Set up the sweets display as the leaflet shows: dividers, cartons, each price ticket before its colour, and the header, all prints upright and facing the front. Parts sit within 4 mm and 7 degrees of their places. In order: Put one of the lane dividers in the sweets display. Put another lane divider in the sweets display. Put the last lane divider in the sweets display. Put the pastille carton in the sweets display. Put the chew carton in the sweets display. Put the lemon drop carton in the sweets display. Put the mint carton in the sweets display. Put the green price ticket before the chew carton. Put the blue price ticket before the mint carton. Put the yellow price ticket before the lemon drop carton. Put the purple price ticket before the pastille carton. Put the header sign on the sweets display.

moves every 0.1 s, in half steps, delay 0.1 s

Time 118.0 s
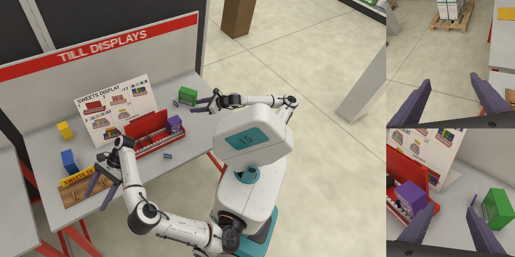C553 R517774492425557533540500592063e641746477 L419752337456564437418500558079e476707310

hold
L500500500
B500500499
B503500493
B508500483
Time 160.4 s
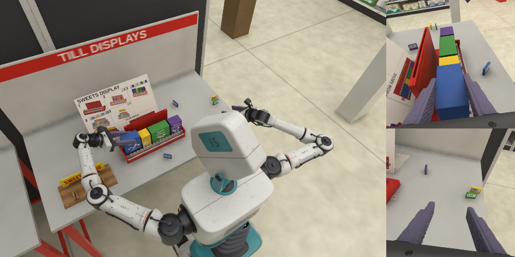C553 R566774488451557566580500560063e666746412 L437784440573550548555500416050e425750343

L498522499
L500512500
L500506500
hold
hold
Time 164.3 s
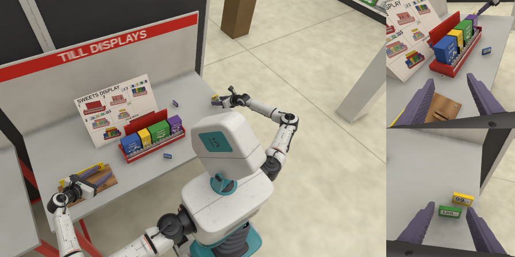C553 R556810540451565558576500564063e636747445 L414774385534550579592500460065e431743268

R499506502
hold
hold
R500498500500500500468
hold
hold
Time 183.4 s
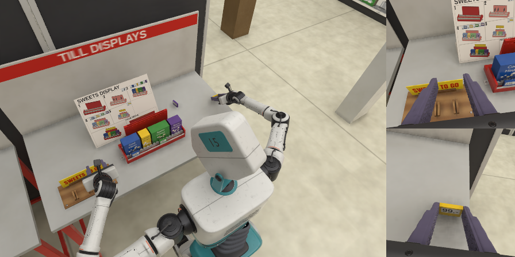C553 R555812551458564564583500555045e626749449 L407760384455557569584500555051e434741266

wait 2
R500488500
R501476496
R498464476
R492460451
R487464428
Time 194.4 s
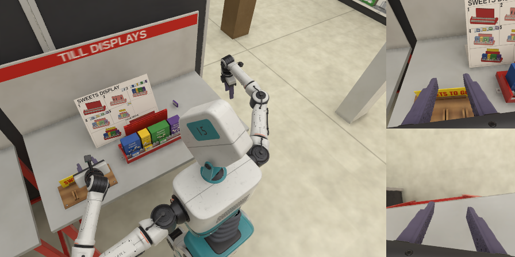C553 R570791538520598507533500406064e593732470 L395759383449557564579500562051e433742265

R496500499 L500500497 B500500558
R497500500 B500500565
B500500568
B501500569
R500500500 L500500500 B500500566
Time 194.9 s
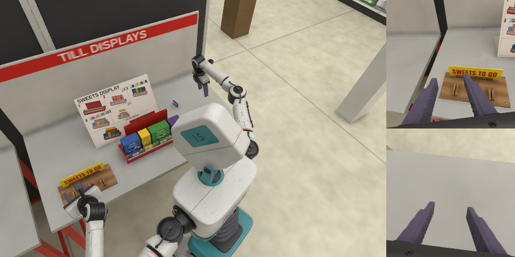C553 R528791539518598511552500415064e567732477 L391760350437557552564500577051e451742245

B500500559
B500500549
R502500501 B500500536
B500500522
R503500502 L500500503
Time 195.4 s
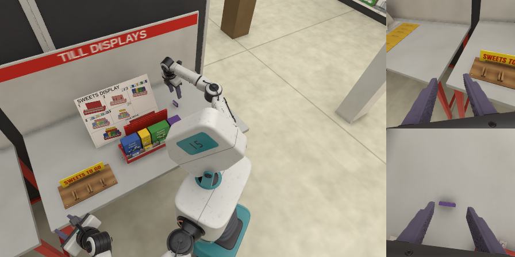C553 R486791531515598514570500428064e537731478 L394760316427557537546500589051e476742226

R505500504 L499500504
hold
L500500500500500500500
hold
R498500499
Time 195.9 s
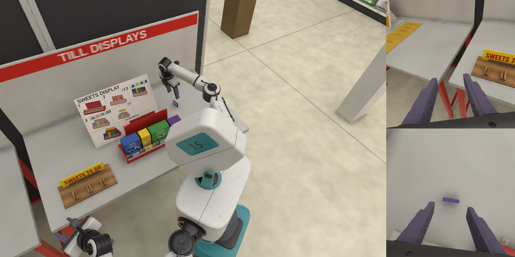C553 R486791531515598515570500428064e538732478 L394760316427557537545500589051e476742227

hold
hold
R500502500
R500516500
R500534500
R502550501
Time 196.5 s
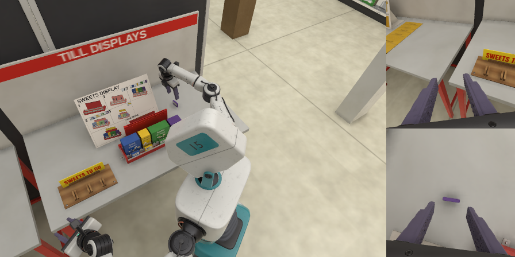C553 R486794531515598515570500429064e538733479 L394760316427557537545500589051e476742227

R503560502
R503548502
R503528502
R502512501
R500504500
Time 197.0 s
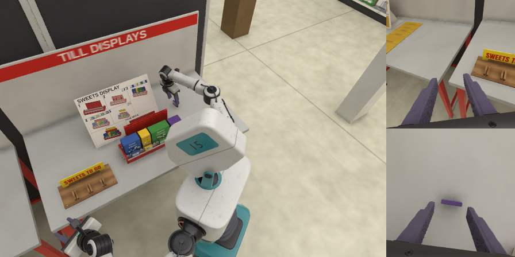C553 R487805531515598515570500429064e539737480 L394760316427557537545500589051e476742227

hold
hold
R503508502
R505518504500502500500
R506526505
R505530504
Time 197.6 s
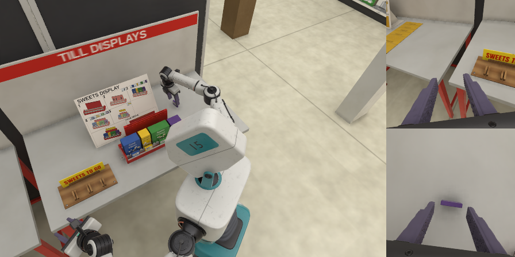C553 R487808532515598514569500428064e539739480 L394760316427557537545500589051e476742227

R503524502
R502514501
hold
hold
R500500500500500500468
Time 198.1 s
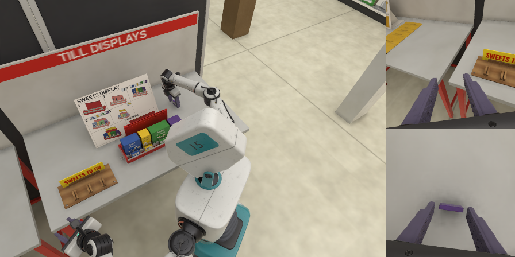C553 R488812532515598514569500428064e540741480 L394760316427557537545500589051e476742227

hold
hold
hold
hold
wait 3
R500488500
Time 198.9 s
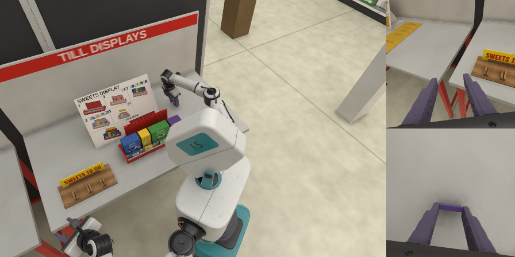C553 R488812532515598514569500428045e540741480 L394760316427557537545500589051e476742227

R501476498500498500500
R514464485500492500500
R527460471500486500500
R541462456500476500500
R549470445498468499500
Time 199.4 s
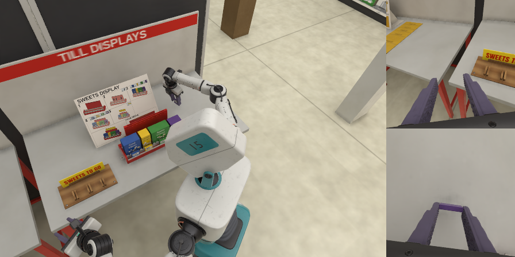C553 R493803526513598517577501437045e553737482 L394760316427557537545500589051e476742227

R552474441497466500500
R552474441498464499500
R550476437497464498500
R547478435497464498500
R543480433498464499500
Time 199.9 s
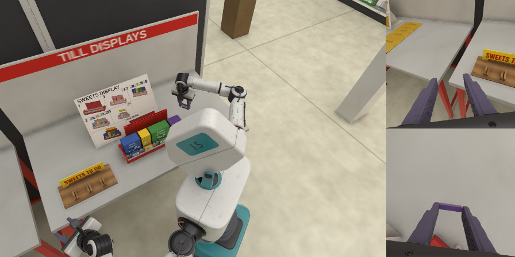C553 R507796509507598521594501467045e576738481 L394760316427557537545500589051e476742227

R539484429498464499500
R534488425497464498500
R531490423497464498500
R526494419498464499500
R520496417498464499500
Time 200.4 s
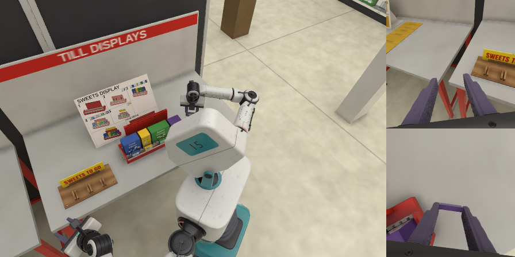C553 R516793488499598522600501501045e590742477 L394760316427557537545500589051e476742227

R513498417497464498500
R503500417497464498500
R490502417498464499500
R474500422497464500500
R449500441497462500500
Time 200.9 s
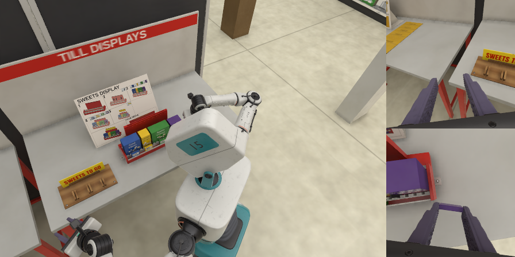C553 R515792465493598521594500535045e589741478 L394760316427557537545500589051e476742227

R429504461498464499500e434468521
R426514484498474499500
R433520502499484502500
R456524512499492502500
R481520516
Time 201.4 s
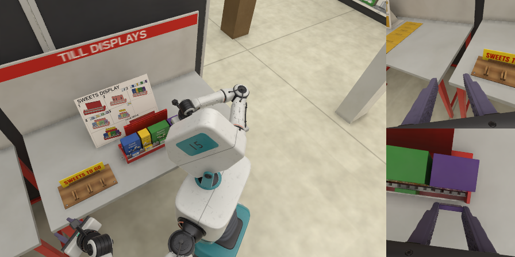C553 R499796461490598517584499554045e575736481 L394760316427557537545500589051e476742227

R494512511
hold
hold
hold
R500502500
R499508502
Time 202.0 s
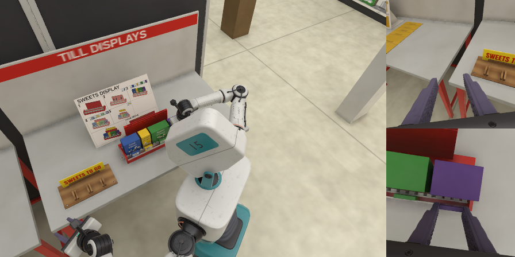C553 R498798463489598517584500554045e574737482 L394760316427557537545500589051e476742227

R498510503500498500500
R498510503
R499510502
R499510502
R496508505
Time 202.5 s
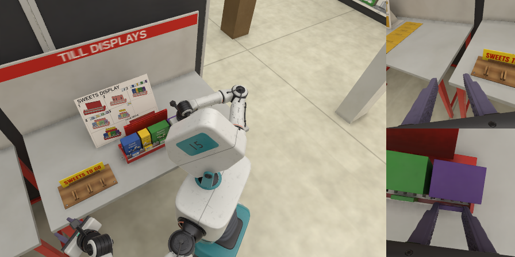C553 R497801464489598517583500555045e574737482 L394760316427557537545500589051e476742227

R496506505
R499508502
R499510502
R499510502
R499510502
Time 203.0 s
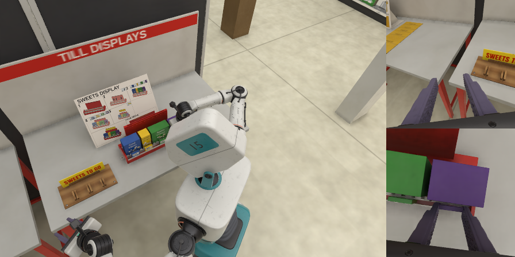C553 R497803464489598517583500555045e573738482 L394760316427557537545500589051e476742227

R500510500
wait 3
R500500500500500500510
R500500500500500500506
hold
hold
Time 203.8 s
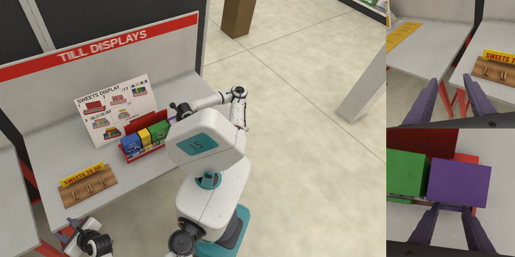C553 R497805464489598517584500555045e573738482 L394760316427557537545500589051e476742227

hold
hold
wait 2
R500488500
R501472496
R489450482503494502500
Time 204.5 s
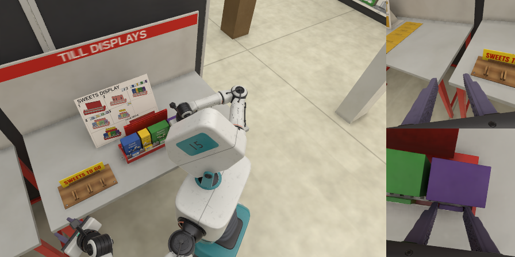C553 R497803464489598517583500555051e573738482 L394760316427557537545500589051e476742227

R474434465506484505477
R461432453510476507500
R448438446512470511500
R441444443512468511500e441458495
R436450442510466513500e440458490
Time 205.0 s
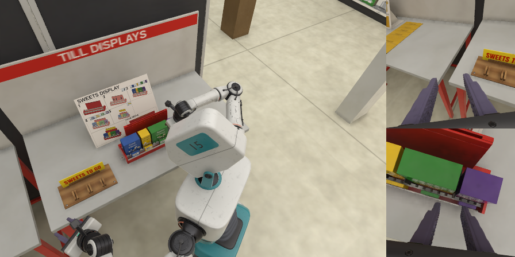C553 R488787454479595522573500569030e564731482 L394760316427557537545500589051e476742227

R428460443510466513500e438466489
R421470442509468514500e435474486
R415478446508468516500e439482484
R411484448507466518500e446488485
R410490450507466518500
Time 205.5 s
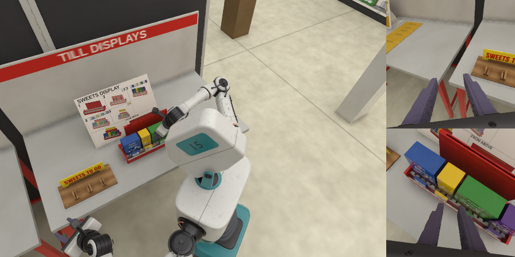C553 R465776437459589521545500590028e542721477 L394760316427557537545500589051e476742227

R410496450507468518500
R407498450504468518500
R409498451503466520500
R409498451502466521500
R409498451500466520500
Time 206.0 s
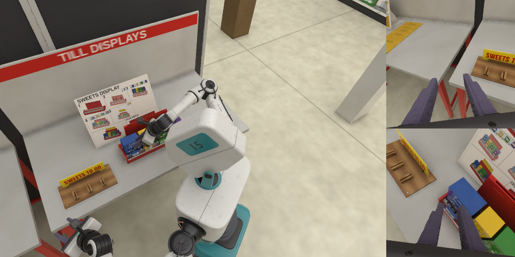C553 R440775422440579509514499599028e528724473 L394760316427557537545500589051e476742227

R408502453500466520500e465518486
R407506454500466520500
R409512458498466519500
R409518461496468519500
R410524467494468521500
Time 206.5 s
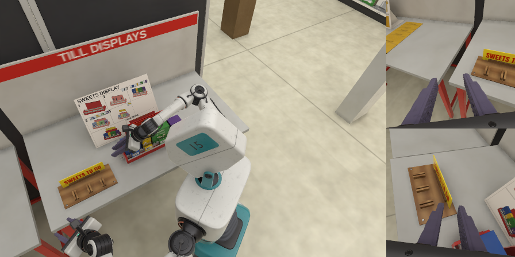C553 R414777409428568487482500598028e517732468 L394760316427557537545500589051e476742227

R410530470494466518500
R412534474492466517500
R414536475491468518500
R418538478492472517500
R425538483495478514500
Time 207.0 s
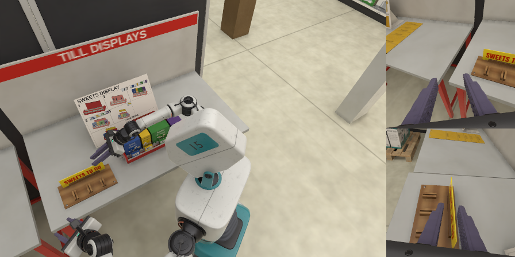C553 R392784401426556462454501589028e508743462 L394760316427557537545500589051e476742227

R447536487496488509500
R472532491
R488516499
R498506503
hold
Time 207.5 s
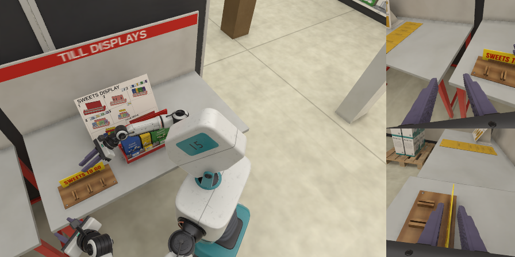C553 R380792397428550452445500583028e500756452 L394760316427557537545500589051e476742227

hold
R494516498
R489530494
R483540490
R480540487
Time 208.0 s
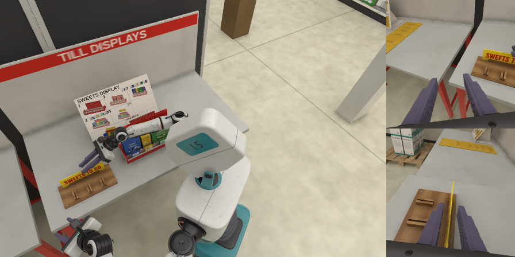C553 R378797396427550452445500584028e498759449 L394760316427557537545500589051e476742227

R483530490
R489520494
hold
hold
R500500500
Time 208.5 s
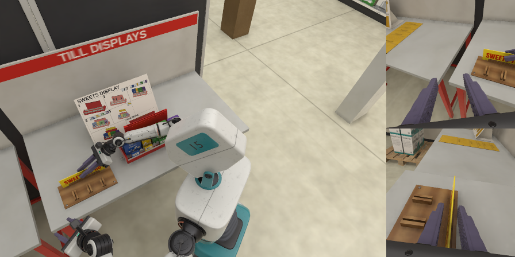C553 R375803394427550452445500584028e497763444 L394760316427557537545500589051e476742227

R500500500500502500472
hold
hold
hold
hold
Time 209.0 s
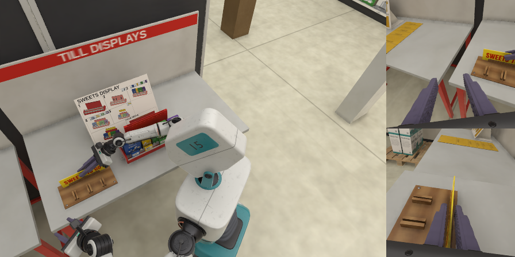C553 R375803394427550453446500584005e497762445 L394760316427557537545500589051e476742227

hold
hold
hold
R500488500
R500472500
R503452502
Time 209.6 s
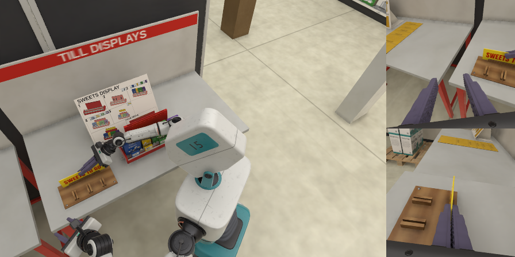C553 R375801394427550453446500584002e497762445 L394760316427557537545500589051e476742227

R507438508
R520426520501498498500
R532416534502498497500
R540410540
R544410541502500497500
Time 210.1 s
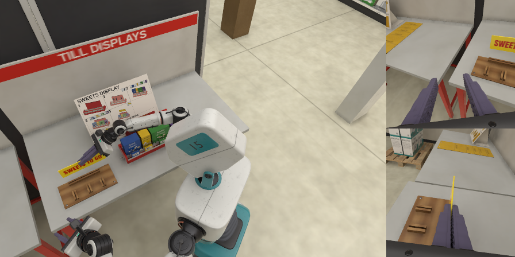C553 R381779401428551454446500584002e502748455 L394760316427557537545500589051e476742227

R545412544
R548416549501498496500
R556428555
R561440561e556472545
R568456569502500497500
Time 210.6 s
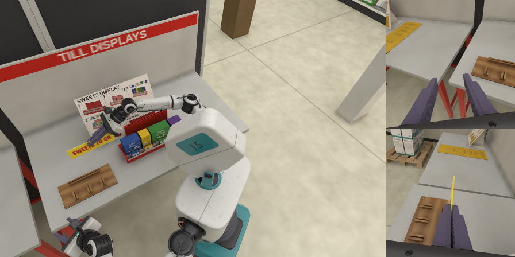C553 R396758416429553454446500584002e515737467 L394760316427557537545500589051e476741227

R573470573
R574486574501498496500
R575496577
R576500578502498497500
R576502578
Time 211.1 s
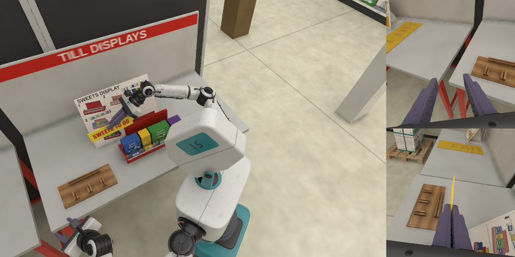C553 R417753437431556455445500584002e535738478 L394760316427557537545500589051e476741226

R576502578502500497500
R576502578501500496500
R576502578501498496500
R575504577
R570506573502500497500e559500505
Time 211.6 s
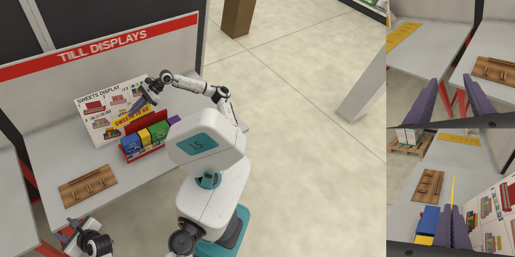C553 R437753456432558456445500584002e551740482 L394760316427557537545500589051e476741226

R565512564e553500503
R540522540
R515530516
R502520504
hold
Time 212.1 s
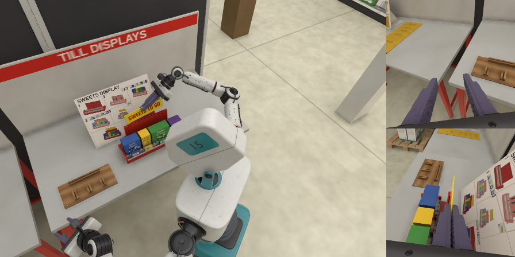C553 R448759468433560456445500584002e564742483 L394760316427557537545500589051e476741227

R500500500
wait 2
R502504501
R503510500
R503512500
R503510500
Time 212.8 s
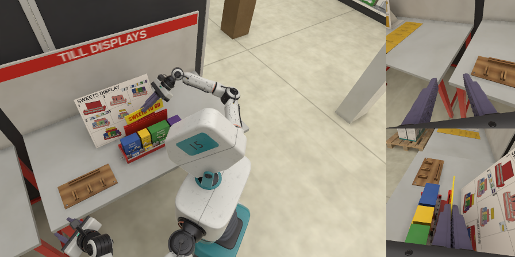C553 R448760468433560456445500584002e564742483 L394760316427557537545500589051e476741227

R503506500501500498500
R501506498
R502506497
R504508495
R503508492501498496500
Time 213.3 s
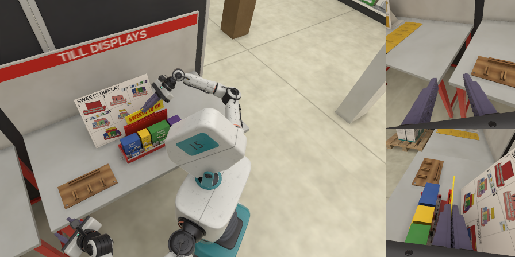C553 R449761467431559457446499584002e566743483 L394760316427557537545500589051e476741227

R503508492
R499502494
R497502498
R496506499
R494508498
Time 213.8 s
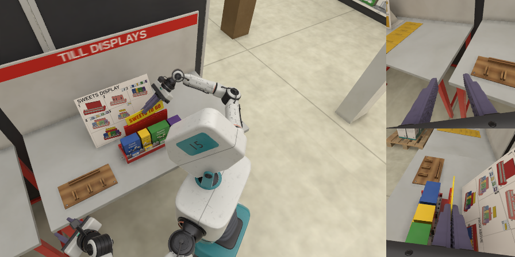C553 R449762467433560457445500584002e565743483 L394760316427557537545500589051e476741227

R496508499499500502500
R497508498498500503500
R497508498496500505500
R498508496495500506500
R498508496494498508500
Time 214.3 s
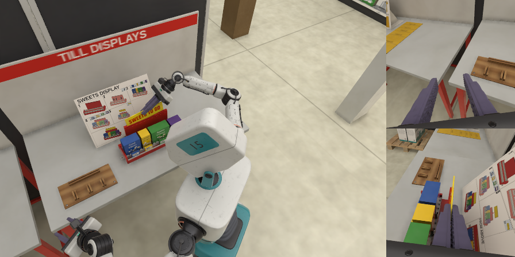C553 R448765467431557455446500584002e566744483 L394759316427557537545500589051e476741227

R500508497496498509500
R500506497497500508500
R500506497496500505500
R500508500496500505500
R500506500
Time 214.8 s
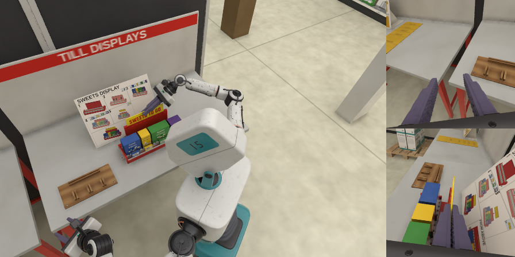C553 R449767467428550453446500584002e570746482 L394760316427557537545500589051e476741227

hold
R498502499
hold
R498502499500500500515
hold
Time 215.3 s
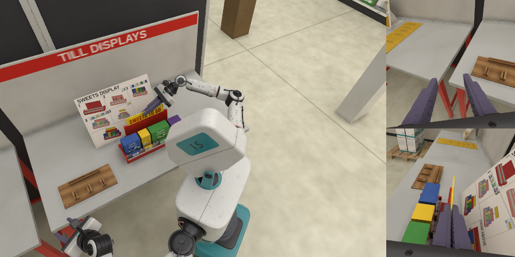C553 R449767467427550453446499584002e570746482 L394760316427557537545500589051e476741227

R498502499
hold
hold
hold
hold
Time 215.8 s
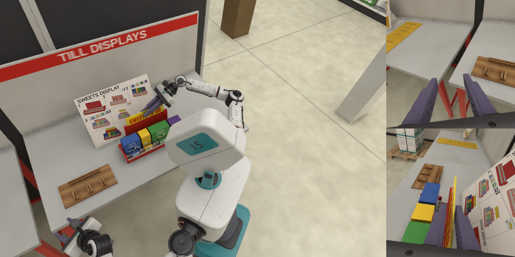C553 R449767467427550453446500584017e570746482 L394760316427557537545500589051e476741227

hold
R505490504
R512480507
R525460514
R537444521
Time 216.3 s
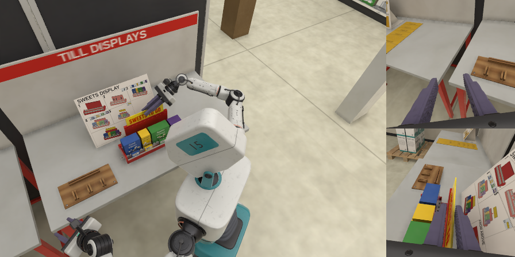C553 R452762469427550453446499584017e572745482 L394760316427557537545500589051e476741227

R562444521
R582452517500498500540
R596458512500498500540
R596464512498500499540
R578472509498500499540
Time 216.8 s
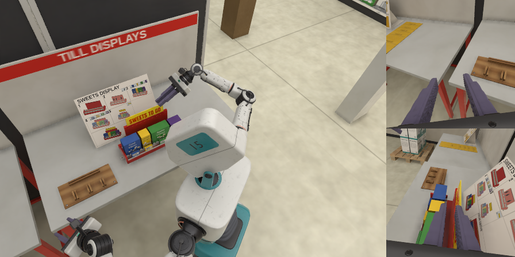C553 R474749474427550453446500584023e588742478 L394760316427557537545500589051e476741227

R554480505500498500540
R529490502500498500540
R510498500500498500540
R500500500500500500540
R497500500498500499537
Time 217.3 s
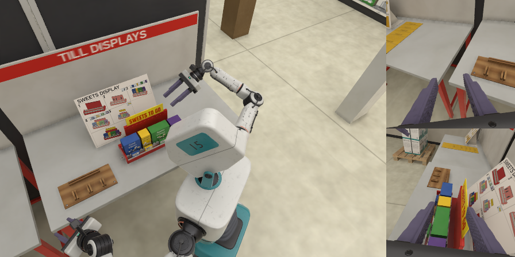C553 R482746474427550453445499584084e594742476 L394760316427557537545500589051e476741227

hold
hold
hold
hold
hold
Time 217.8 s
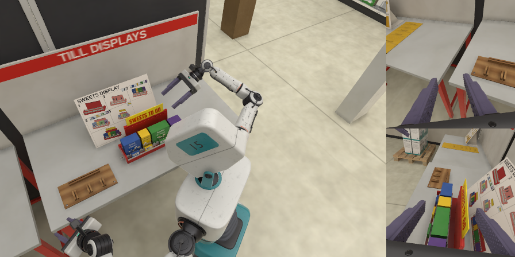C553 R482746474427550452445500584100e593742476 L394760316427557537545500589051e476741227

hold
hold
hold
hold
hold
